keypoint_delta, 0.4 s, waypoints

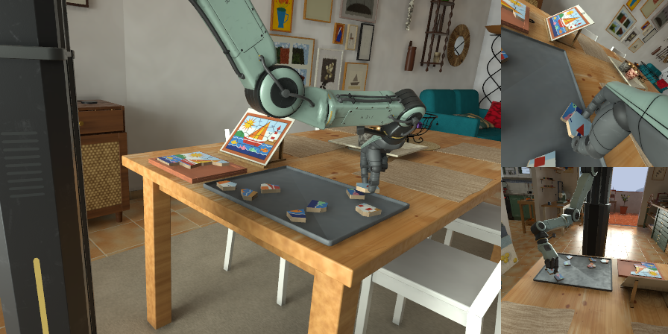R 353 312 995, 1 100 1, 1 -1 100, 26, tips 20 25 149, 19 86 150, 8 54 76, -13 51 67. Base. Camera 371, 1 27 96, 100 -5 0

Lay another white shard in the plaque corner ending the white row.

R365489576493502524508500491t501511498i501489498m500499501r500499501 B500500500
